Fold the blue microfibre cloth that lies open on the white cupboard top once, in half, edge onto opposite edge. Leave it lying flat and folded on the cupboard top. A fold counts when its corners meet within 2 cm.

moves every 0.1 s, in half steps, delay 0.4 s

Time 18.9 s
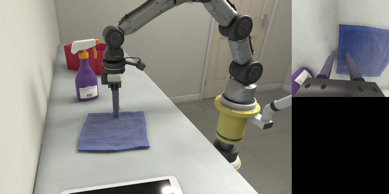C527 R477594402500600500509500400035e538498422

R502502490500500500490
R502502493500500500495
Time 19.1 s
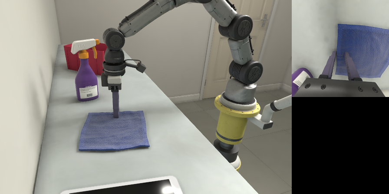C527 R477595402499600500509500400023e538499422

R501502492
R501502492
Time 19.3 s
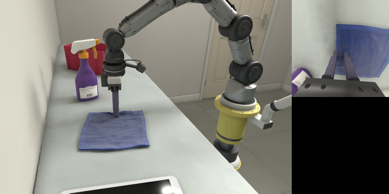C527 R477595401500600500509500400015e538499422

R500502494
R502502496
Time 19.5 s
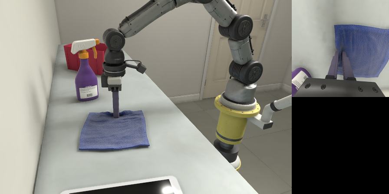C527 R477595400499600500509500400006e538499421

hold
R500500497
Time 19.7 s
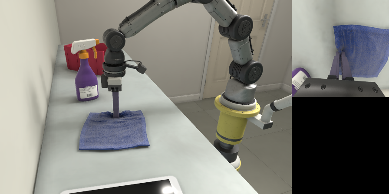C527 R477595399499600500509500400005e538499421

R500492494506500500500
R502480490513500500500
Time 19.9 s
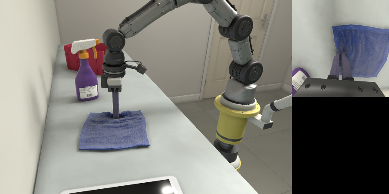C527 R477595399499600500509500400005e538499421

R501466480523500502500
R501458470531500505500
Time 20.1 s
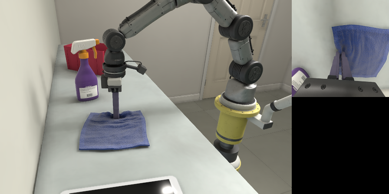C527 R477595399499600500509500400005e538499421

R503464461535500504500
R505476454534500502500
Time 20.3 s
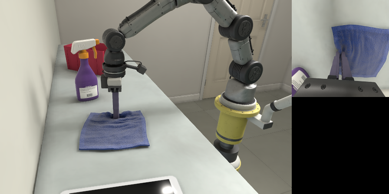C527 R477594398499600503509503400005e539499419

R506494442528500502500
R507504438523500502500
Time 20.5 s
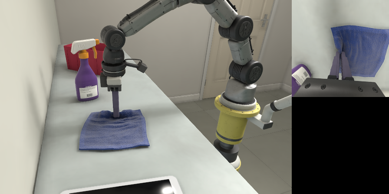C527 R477589395499599513509513401005e540500414

R505508451515500503500
R502508469510500502500
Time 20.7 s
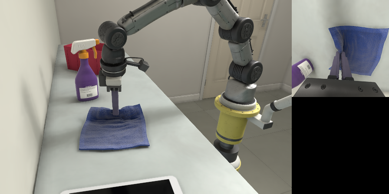C527 R478586391497597526509526404005e539503407

R501504483
hold
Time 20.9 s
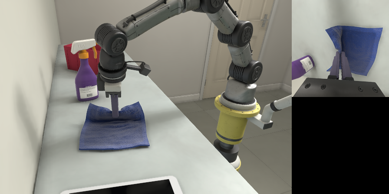C527 R478586384496594535508535407005e538508400

hold
hold
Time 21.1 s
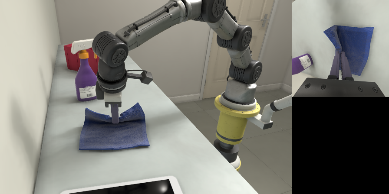C527 R479586379496592540508540409005e538511396

hold
hold
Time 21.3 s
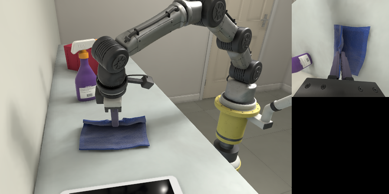C527 R479587378495591541508541409005e537512396

hold
hold
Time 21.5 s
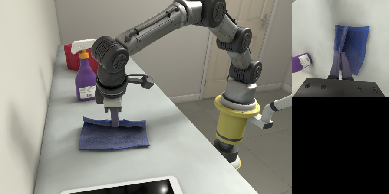C527 R479587378496591541508541409005e537512396

hold
hold
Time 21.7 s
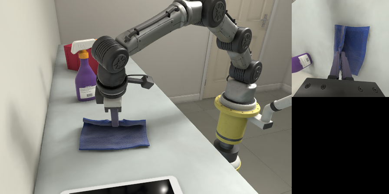C527 R479587378496591541508541409005e537512396

hold
hold
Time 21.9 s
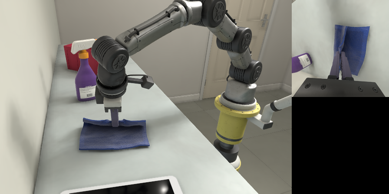C527 R479587378496591541508541409005e537512396

R500502494504500499500
R501506486508500501500
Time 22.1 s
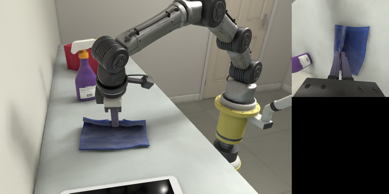C527 R479587378496591541508541409005e537511396

R504512470513500502500
R504516459517500501500
R505518456518500500500
R506518461517500501500
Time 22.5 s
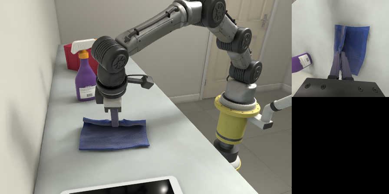C527 R479587377496590543508543410005e537514394

R504512470513500502500
R503508482507500502509
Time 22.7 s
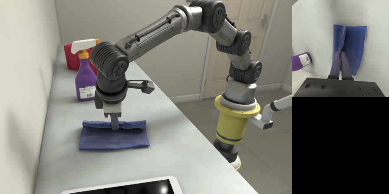C527 R479588373495588547508548412005e536520389

R499502496
R498496504500500500510
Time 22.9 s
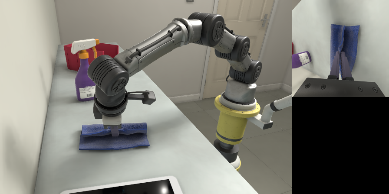C527 R480590369495584553508554416005e535527383

R500490506
R501488502
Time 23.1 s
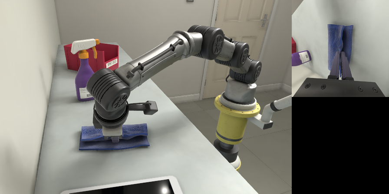C527 R480592366494582557507557418005e535531381

R500484497496500498500
R499482490492500499540
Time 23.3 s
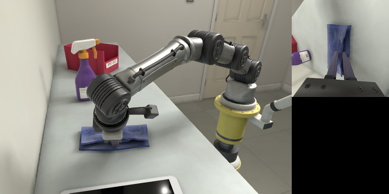C527 R480592366494582557507558419020e535531381

R501472483483500499540
R503460479475500498540
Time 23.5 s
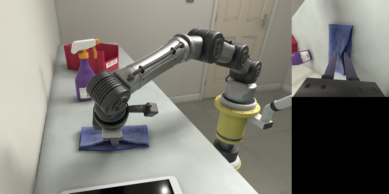C527 R480591366494582557507558419022e535530381

R501448480470500496530
R501442483470500496500
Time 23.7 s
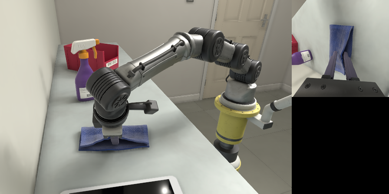C527 R480589366495583555507556417028e535529382

R500440484472500498500
R501446489472500498500
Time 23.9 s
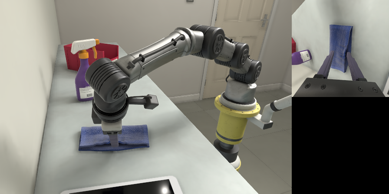C527 R481585363495587549508549413057e536524384

R501462492479500497500
R500476494487500498500
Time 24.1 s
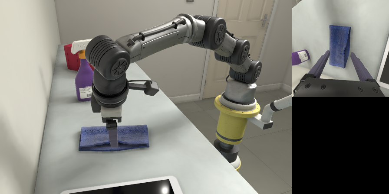C527 R481579361496592539508539408080e537519387

R500490497494500500500
hold
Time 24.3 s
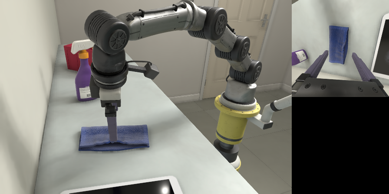C527 R481573360497596529508529405080e538515391

hold
hold
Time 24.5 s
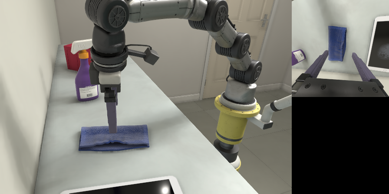C527 R481569359498597522509522403080e538513392

hold
hold
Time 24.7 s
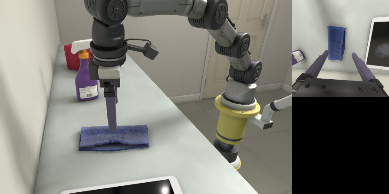C527 R481568359498598520509521403080e538512393

hold
hold
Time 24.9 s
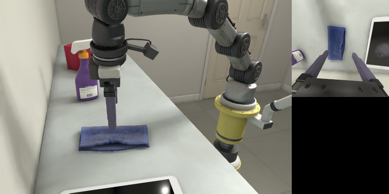C527 R481568359498598521509521403080e538512393

hold
hold
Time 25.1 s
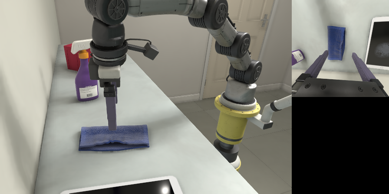C527 R481568359498598521509521403080e538512393

hold
hold
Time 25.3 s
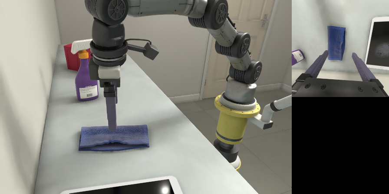C527 R481568359498598521509521403080e538512393

hold
hold
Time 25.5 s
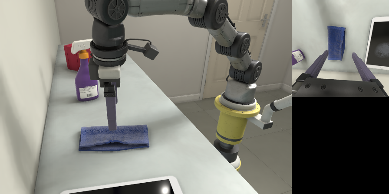C527 R481568359498598521509521403080e538512393

done
